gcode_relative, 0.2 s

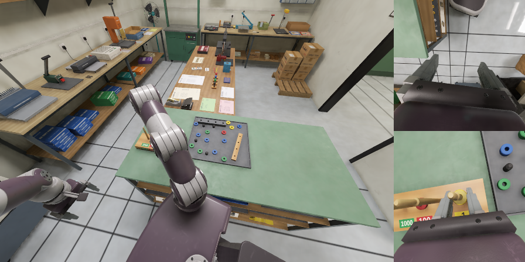R 357 -476 84, 13 -56 -82, -97 -24 0, 35. L 435 13 213, 0 0 -100, -11 99 0, 94. Base. Head -65 50. Camera -24 -72 803, 27 -58 -77, -90 -43 0

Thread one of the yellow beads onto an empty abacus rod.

T1 G91 G1 X-0.3 Y-0.2 Z-18.3 A0.0 B0.0 C0.0 S24.8
